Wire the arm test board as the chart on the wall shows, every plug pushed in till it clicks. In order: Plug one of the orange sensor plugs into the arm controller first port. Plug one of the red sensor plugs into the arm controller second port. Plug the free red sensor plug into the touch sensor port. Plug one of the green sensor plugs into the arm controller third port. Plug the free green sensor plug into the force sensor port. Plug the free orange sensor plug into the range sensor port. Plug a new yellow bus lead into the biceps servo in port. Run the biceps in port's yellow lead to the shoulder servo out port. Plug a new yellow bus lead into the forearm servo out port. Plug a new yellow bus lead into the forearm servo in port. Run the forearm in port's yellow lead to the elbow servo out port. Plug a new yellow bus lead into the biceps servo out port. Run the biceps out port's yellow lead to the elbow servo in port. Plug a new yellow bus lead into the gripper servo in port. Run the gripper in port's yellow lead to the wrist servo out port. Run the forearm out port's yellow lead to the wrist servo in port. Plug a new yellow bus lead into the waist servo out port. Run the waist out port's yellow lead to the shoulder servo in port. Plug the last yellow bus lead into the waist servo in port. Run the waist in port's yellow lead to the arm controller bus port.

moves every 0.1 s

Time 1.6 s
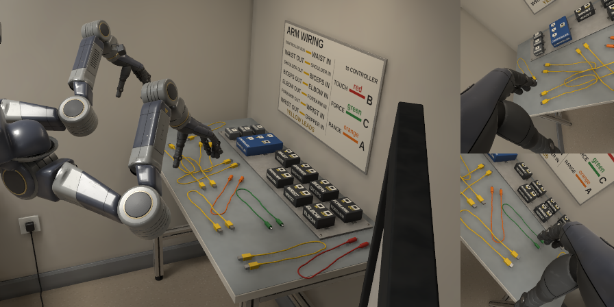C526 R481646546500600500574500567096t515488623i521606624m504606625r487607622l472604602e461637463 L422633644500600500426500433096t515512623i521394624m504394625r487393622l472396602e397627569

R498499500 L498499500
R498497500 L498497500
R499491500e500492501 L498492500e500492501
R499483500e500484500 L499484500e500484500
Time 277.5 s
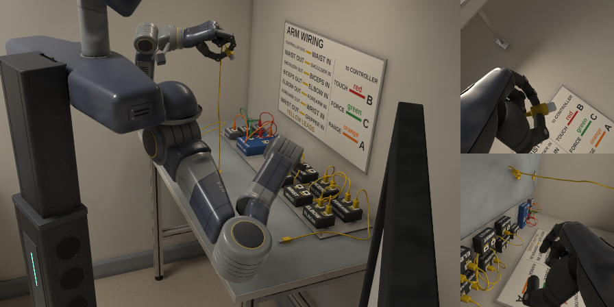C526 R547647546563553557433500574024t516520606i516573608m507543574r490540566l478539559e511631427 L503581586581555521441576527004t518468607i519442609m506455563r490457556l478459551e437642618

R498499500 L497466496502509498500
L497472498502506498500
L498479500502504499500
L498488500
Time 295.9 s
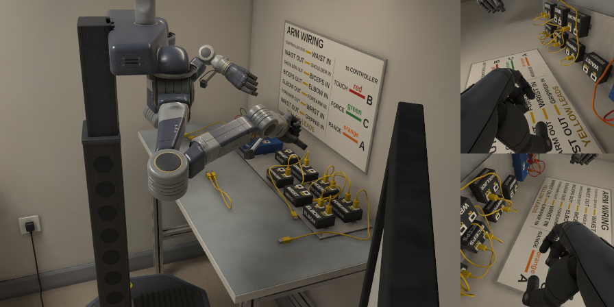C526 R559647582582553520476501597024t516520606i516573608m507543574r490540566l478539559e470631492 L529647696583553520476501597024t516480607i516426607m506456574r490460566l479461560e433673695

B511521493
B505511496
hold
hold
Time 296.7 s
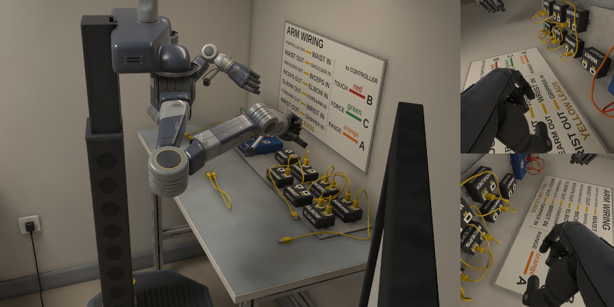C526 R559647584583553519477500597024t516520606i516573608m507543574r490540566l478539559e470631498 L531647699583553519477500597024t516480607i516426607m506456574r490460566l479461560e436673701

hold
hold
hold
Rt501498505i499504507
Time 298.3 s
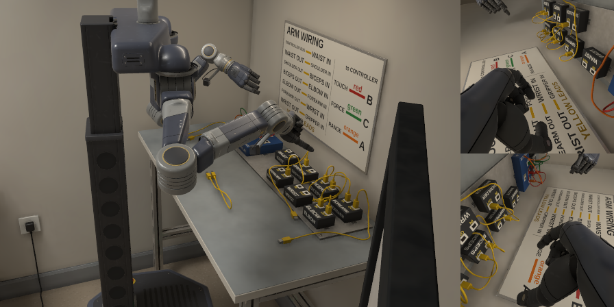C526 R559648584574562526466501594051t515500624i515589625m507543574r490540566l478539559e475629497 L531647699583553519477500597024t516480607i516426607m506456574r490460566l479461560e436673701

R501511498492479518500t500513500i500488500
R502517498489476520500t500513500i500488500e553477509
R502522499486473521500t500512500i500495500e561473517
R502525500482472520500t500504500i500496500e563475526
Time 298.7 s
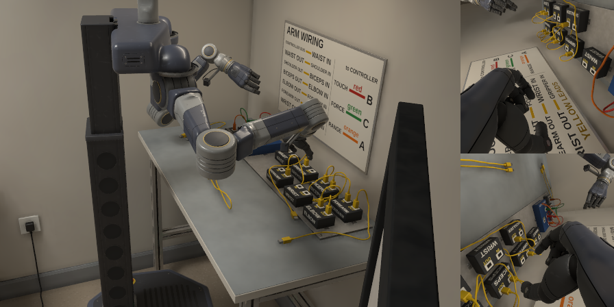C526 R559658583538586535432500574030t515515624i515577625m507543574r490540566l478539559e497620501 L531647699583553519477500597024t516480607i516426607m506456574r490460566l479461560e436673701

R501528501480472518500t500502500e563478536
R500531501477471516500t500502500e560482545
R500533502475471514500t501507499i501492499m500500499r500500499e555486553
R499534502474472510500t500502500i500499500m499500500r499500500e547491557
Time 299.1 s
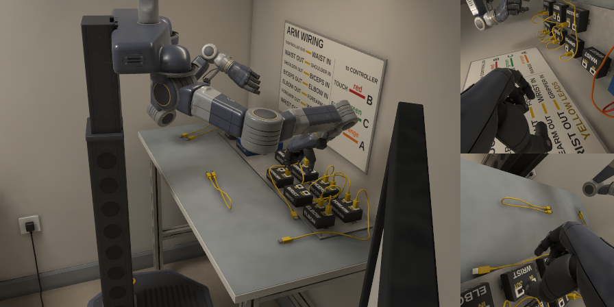C526 R559672583505599512407500537023t515519624i515572625m507543574r490540566l478539559e523613520 L531647699583553519477500597024t516480607i516426607m506456574r490460566l479461560e436673702

R498535502474472507500i500501500e538498559
R497535502475474505500e529504558
R497534502476476502500e522507556
R497531502479478499500r501500500
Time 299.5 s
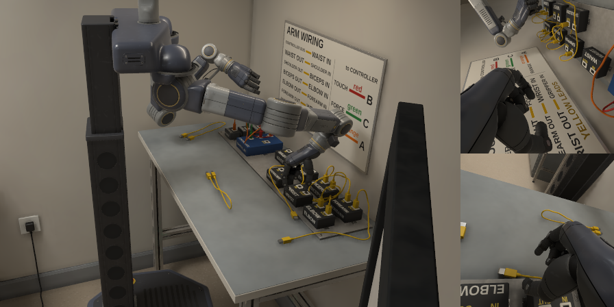C526 R558687583500597476400500499026t515518624i515575625m506543574r490540566l478539559e537613544 L531647699583553519477500597024t516480607i516426607m506456574r490460566l479461560e436673701

R497528501482481498500
R497525500488487498500
R497523500493493499500
R498514499
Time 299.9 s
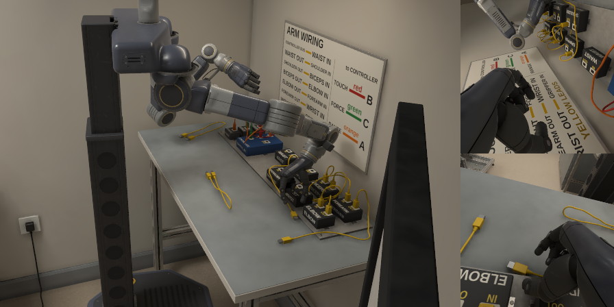C526 R557698583507592461402499482026t515518624i515575625m506543574r491540566l478539559e539619557 L531647699583553519477500597024t516480607i516426607m506456574r490460566l479461560e436673701

hold
hold
hold
R499506496497500499500t500505500i500495500
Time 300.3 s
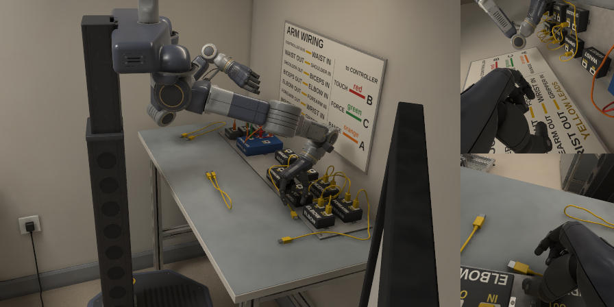C526 R557699582507592460402500482026t515518624i515575625m506543574r491540566l478539559e539620558 L531647699583553519477500597024t516480607i516426607m506456574r490460566l479461560e436673701

R500512492494499498500
R500514494494499498500t500505500e500506513
R499513497494500498500t500504500i500495500
R499510498496500499500t500504500
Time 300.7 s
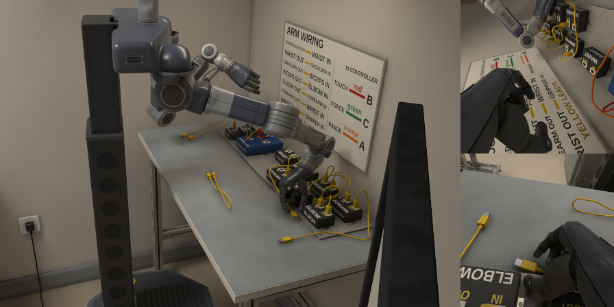C526 R557704580509587452402500481017t516524624i516569625m506543574r491540566l479539559e539623562 L531647699583553519477500597024t516480607i516426607m506456574r490460566l479461560e436673701

R499506499t500504500i500495500
R499505499t499504500i499495500
Rt499505500i500495500
Rt498506500i500495500
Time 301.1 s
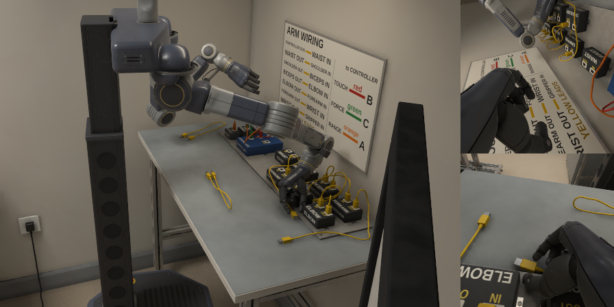C526 R557704580511587452402501480013t517526625i515564626m506543574r491540566l479539559e538623563 L531647699583553519477501597024t516480607i516426607m506456574r490460566l479461560e436673701

Ri501494500
R499505498499501501500t497507499i500494500
Rt498508499i500499500
Rt497508499
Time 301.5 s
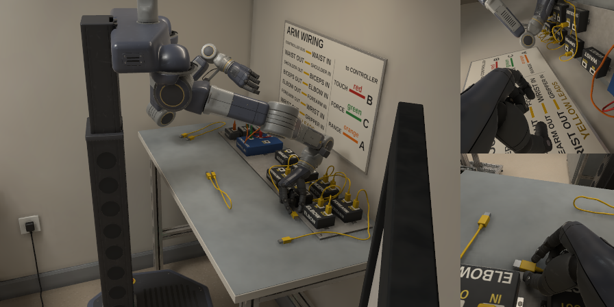C526 R557705580511587451402501480008t518529625i516560626m506543574r491540566l479539559e538623563 L531647699583553519477501597024t516480607i516426607m506456574r490460566l479461560e436673701

Rt497507499
Rt497507499
hold
Rt497506499
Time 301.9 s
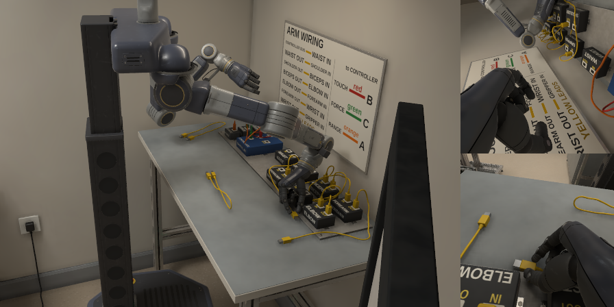C526 R557705580511587451402501480004t519533625i516561626m506543574r491540566l479540559e538623563 L531647699583553519477500597024t516480607i516426607m506456574r490460566l479461560e436673701

Rt496506500
Rt496504500
Rt497506498i501492498m501500499
Rt497507497i501491497m501500497r499500498l500500498
Rt497509496i501490497r500500497
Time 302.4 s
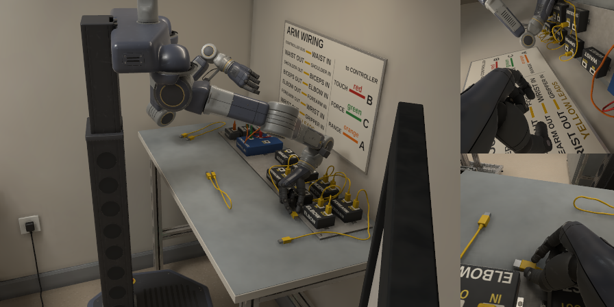C526 R557705580511587451402501480002t519535625i516559626m506543573r490540566l479540559e538623563 L531647699583553519477500597024t516480607i516426607m506456574r490460566l479461560e436673701

R499503499t498505499i500495499m500500499r500500499l500500499
R499500500500500500500t500500501i500501501m499500502r500500501l500500501
R499499501t500497501i500503500r500500502
R499499500501500500500t500496501i500504500
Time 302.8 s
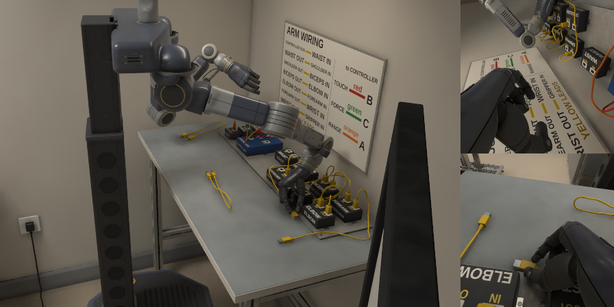C526 R557705580511586451402501480002t519535625i516560626m506543574r490540565l479540558e538623563 L531647699583553519477500597024t516480607i516426607m506456574r490460566l479461560e436673701

R499498499t500495500i500504499
R500495498500501501500t499491500i500507500
R500489501t497486499i499514500l500499501
R499484509i499512500
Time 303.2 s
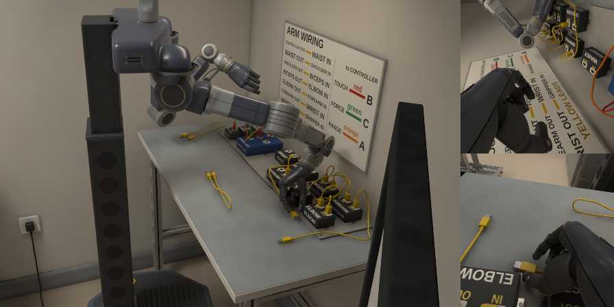C526 R558702580510587451402500481016t518525625i516568626m506544574r490540566l479540559e539622563 L531647699583553519477500597024t516480607i516426607m506456574r490460566l479461560e436673701

R499484511t497493499i499507500
hold
R499498501
hold
hold
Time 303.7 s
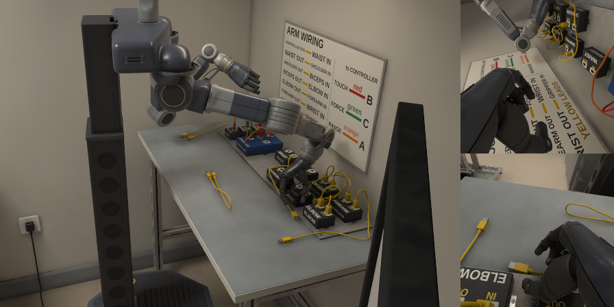C526 R558698583510587451402500481026t516519624i515575626m506544574r490540566l479539560e539620564 L531647699583553519477500597024t516480607i516426607m506456574r490460566l479461560e436673701

hold
hold
R499500498
hold
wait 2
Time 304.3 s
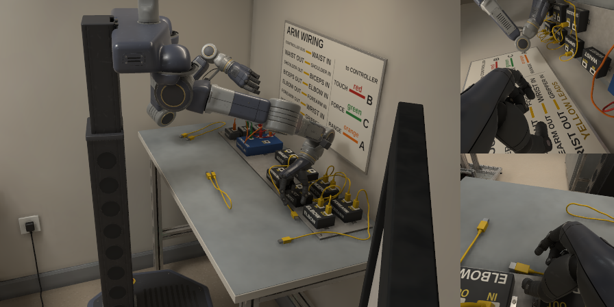C526 R558698583510587451402500481026t515519624i515575626m506544574r490540566l479539560e539620563 L531647699583553519477500597024t516480607i516426607m506456574r490460566l479461560e436673701

R499506493502498500500t500505500i500494500
R499511488505496501500
R499513489506495502500t500505500i500494500e499502491
R499512493505495501500t500504500i500494500
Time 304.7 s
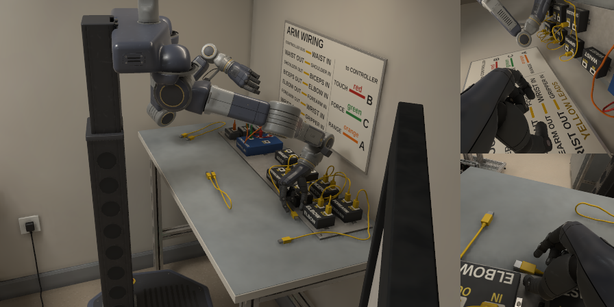C526 R558703579511590458403500475018t516524624i515570626m506543574r490540566l479539560e539621560 L531647699583553519477500597024t516480607i516426607m506456574r490460566l479461560e436673701

R499509497503497500500t500504500i500494500
R499506499t499504500i500494500
R499505499i500493499
R499505499500500501500t498504500i500493500
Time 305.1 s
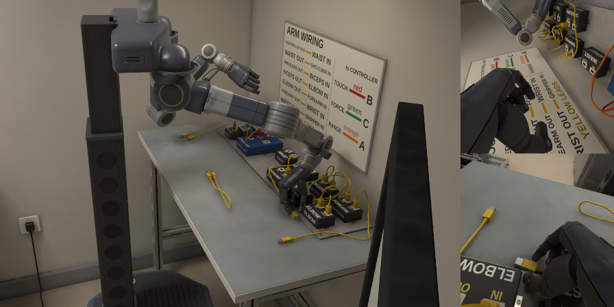C526 R558705579513590459404501473012t517526624i515562626m506543574r490540566l479539560e538622559 L531647699583553519477501597024t516480607i516426607m506456574r490460566l479461560e436673701

Rt498504500i501494500
Rt497504500i500500499
Rt497505500i500500499
Rt497506499
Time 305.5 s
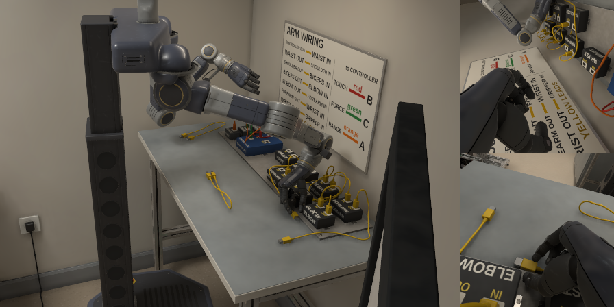C526 R558704580513590459404501473011t518527625i516562625m506544574r490540566l479539560e538622559 L531647699583553519477501597024t516480607i516426607m506456574r490460566l479461560e436673701

Rt497507500
R498505497
Rt497507500
Rt497509499
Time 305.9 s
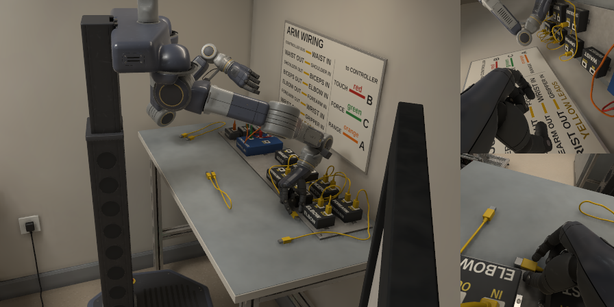C526 R558704580513590459404502473009t518529626i516562626m506544574r490540566l479539560e538621559 L531647699583553519477501597024t516480607i516426607m506456574r490460566l479461560e436673701

Rt497510499
Rt497511499
Rt497510499
Rt497511498
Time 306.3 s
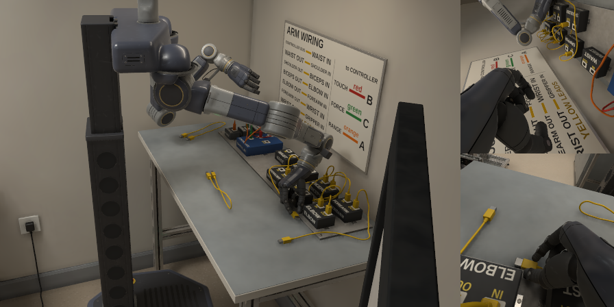C526 R558704579513590459404502473004t519534626i516562626m506544574r490540566l479539560e538621559 L531647699583553519477501597024t516480607i516426607m506456574r490460566l479461560e436673701

Rt497510497i501495499l500500499
Rt497513495i501490497m501500497r500500498l500500498
R496505498t497510496i501492498r500500497l501500497
R495503497t496510497i501491498m500500497
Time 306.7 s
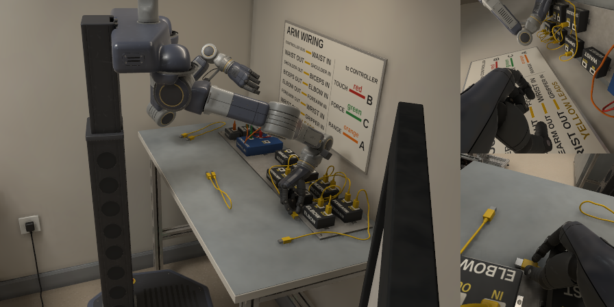C526 R558705579513590459404501473000t519537625i516560625m507544572r490540564l479539557e538622559 L531647699583553519477500597024t516480607i516426607m506456574r490460566l479461560e436673701

R493502496501502501500m500500497r500501498l500501498
R489502496500505501500r500501498
R486502495500509501500
R483503495500513501500
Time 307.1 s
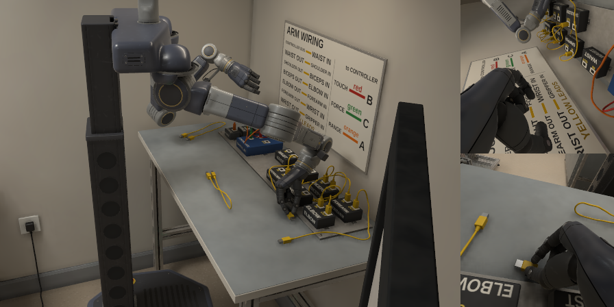C526 R554704578508590458402501482000t518537625i516558625m506544569r491541562l479540556e538622555 L531647699583553519477500597024t516480607i516426607m506456574r490460566l479461560e436673701

R482504495500516501500t498511496e496505486
R482504495501518501500e495504483
R482504495501519501500e494506482
R483504496500518501500
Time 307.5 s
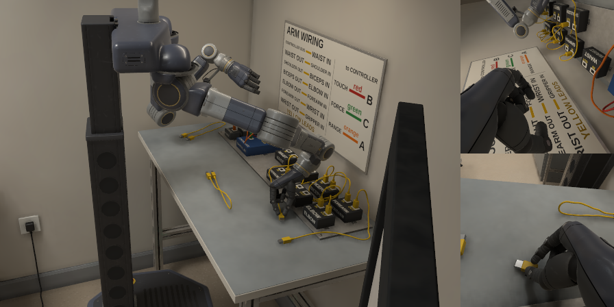C526 R547704576497591458400501509000t518536625i516557625m507544569r491541562l478540556e536623547 L531647699583553519477500597024t516480607i516426607m506456574r490460566l479461560e436673701

R486504497500515501500
R490504498501511501500
R493504498501507501500
hold
